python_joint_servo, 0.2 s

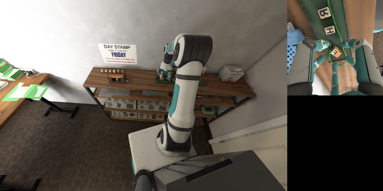R joints 21 30 93 0 57 -111, 593 -202 60, 0 -1 -100, 0 100 -1, 60, tips 0 -38 147, 36 -12 147, 23 31 147, -22 30 147, -36 -12 147. Torso joints 627. Base. Camera 12 166 683, 55 -16 -82, -28 -96 0
arm.servo_j([0.360, 0.520, 1.632, -0.007, 0.990, -1.929])
arm.gripper.move(0.060)
arm.move_thumb(0.000, -0.038, 0.147)
arm.move_index(0.036, -0.012, 0.147)
arm.move_middle(0.023, 0.031, 0.147)
arm.move_ring(-0.022, 0.030, 0.147)
arm.move_little(-0.036, -0.012, 0.147)
torso.move(0.627)
base.move(0.000, 0.000, 0.000)

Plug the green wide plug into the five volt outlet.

arm.servo_j([0.361, 0.523, 1.629, -0.007, 0.989, -1.930])
arm.move_middle(0.023, 0.030, 0.147)
arm.move_ring(-0.023, 0.030, 0.147)
